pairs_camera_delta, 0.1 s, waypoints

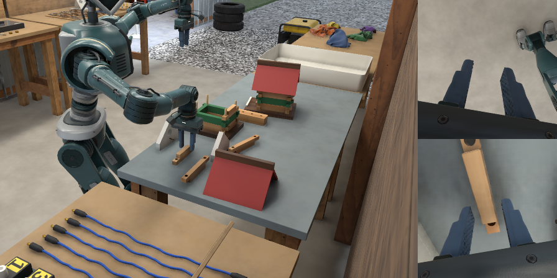R -84 26 1448, -4 89 46, -89 -23 38, 35. L -121 -465 1849, -4 88 47, -45 40 -80, 35. Base. Camera 736, 4 -88 -47

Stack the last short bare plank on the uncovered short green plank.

R: position x=+0 y=+12 z=+7 rotation rx=+0.5 ry=+0.0 rz=+0.1 | L: position x=+0 y=+1 z=-1 rotation rx=+0.6 ry=+0.1 rz=-0.4 | base forward=+0 left=+0 turn_left=+0.0
